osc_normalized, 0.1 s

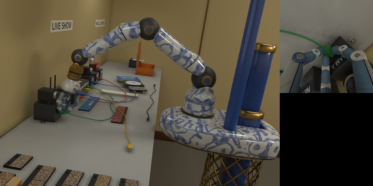R 670 99 55, 21 7 -97, 96 16 22, 16, tips 0 -16 150, 20 11 147, -10 3 148. Base. Camera 248 1265 508, 7 -96 -27, -99 -11 12

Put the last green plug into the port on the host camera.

[0.000, 0.000, 0.000, 0.000, 0.000, 0.000, 0.81, 0.000, 0.034, -0.027, 0.000, 0.000, 0.000, 0.009, 0.012, 0.001, 0.000, 0.000, 0.000]
